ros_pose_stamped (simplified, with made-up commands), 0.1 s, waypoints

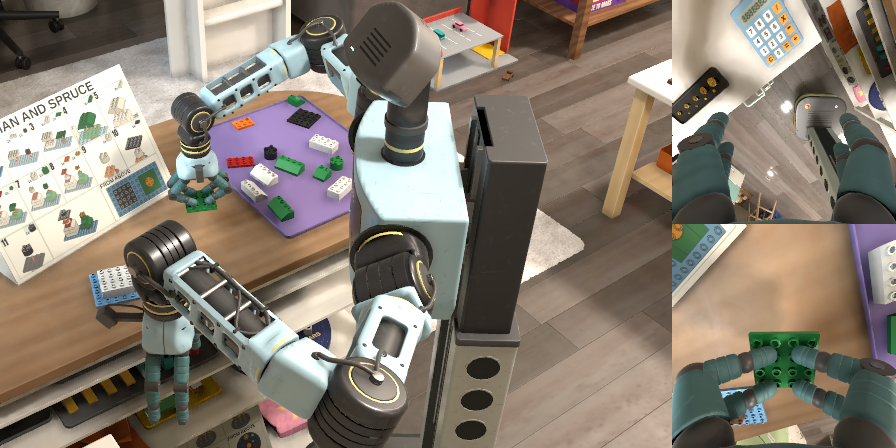R 430 -348 65, 0 -1 -100, -97 -24 1, 12, tips 19 -14 109, 19 14 109, -19 16 109, -19 -15 108. L 369 323 286, 0 0 -100, 0 -100 0, 112, tips 19 66 131, 19 -66 131, -19 -66 131, -19 66 131. Base. Camera 178 1147 1231, -2 -78 -63, -100 0 3
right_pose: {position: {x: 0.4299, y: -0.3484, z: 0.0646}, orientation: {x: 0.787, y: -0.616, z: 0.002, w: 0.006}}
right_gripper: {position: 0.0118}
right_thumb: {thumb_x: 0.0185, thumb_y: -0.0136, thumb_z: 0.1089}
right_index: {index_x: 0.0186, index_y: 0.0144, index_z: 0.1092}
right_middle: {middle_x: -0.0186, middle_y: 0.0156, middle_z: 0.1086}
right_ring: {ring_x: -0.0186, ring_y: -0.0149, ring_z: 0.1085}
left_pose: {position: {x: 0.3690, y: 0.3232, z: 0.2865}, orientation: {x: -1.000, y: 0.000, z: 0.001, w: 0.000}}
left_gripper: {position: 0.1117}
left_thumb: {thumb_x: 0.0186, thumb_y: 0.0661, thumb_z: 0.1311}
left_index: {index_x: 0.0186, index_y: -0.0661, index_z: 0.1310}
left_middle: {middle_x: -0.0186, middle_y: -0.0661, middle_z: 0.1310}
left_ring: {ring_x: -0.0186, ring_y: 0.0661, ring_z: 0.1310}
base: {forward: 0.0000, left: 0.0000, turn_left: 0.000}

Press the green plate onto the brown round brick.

right_pose: {position: {x: 0.4564, y: -0.2617, z: 0.0630}, orientation: {x: 0.799, y: -0.601, z: 0.001, w: 0.000}}
right_gripper: {position: 0.0000}
right_thumb: {thumb_x: 0.0185, thumb_y: -0.0083, thumb_z: 0.1053}
right_index: {index_x: 0.0186, index_y: 0.0052, index_z: 0.1031}
right_middle: {middle_x: -0.0186, middle_y: 0.0071, middle_z: 0.1034}
right_ring: {ring_x: -0.0186, ring_y: -0.0075, ring_z: 0.1039}
left_pose: {position: {x: 0.3688, y: 0.3230, z: 0.2868}, orientation: {x: -1.000, y: 0.000, z: 0.000, w: 0.000}}
base: {forward: -0.0001, left: -0.0002, turn_left: 0.000}
